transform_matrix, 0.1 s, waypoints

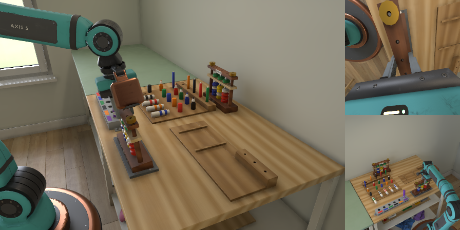R 398 -177 918, 13 -2 -99, 98 -18 13, 31. Base. Camera 135 -838 1258, 49 74 -45, 83 -56 -1
matrix: 0.178 0.976 0.125 0.398 0.984 -0.176 -0.023 -0.177 -0.001 0.128 -0.992 0.918; gripper: 0.031
base: 0.000 0.000 0.000

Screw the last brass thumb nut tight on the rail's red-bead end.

matrix: 0.178 0.979 0.104 0.400 0.984 -0.176 -0.022 -0.177 -0.003 0.106 -0.994 0.923; gripper: 0.000
base: 0.000 -0.001 0.000
